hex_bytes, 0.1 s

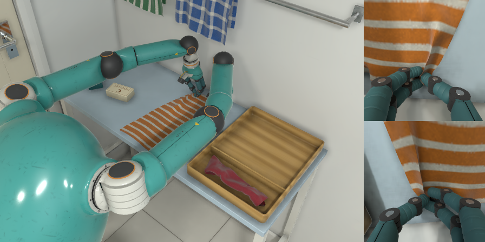R 165 949 1107, 7 99 14, -75 -4 66, 0, tips 0 -1 145, 12 13 145, -12 5 147. L 63 948 1203, 14 99 10, -75 4 66, 0, tips 0 3 146, 12 -11 146, -12 -9 148. Base. Camera 966, 1 68 73, 100 -1 0

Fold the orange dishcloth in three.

8007FA7BF800800800FF780080D7F38008007F38007F37F37F87FE7CE800800800FFF8007F380080080D80080080D800800800800
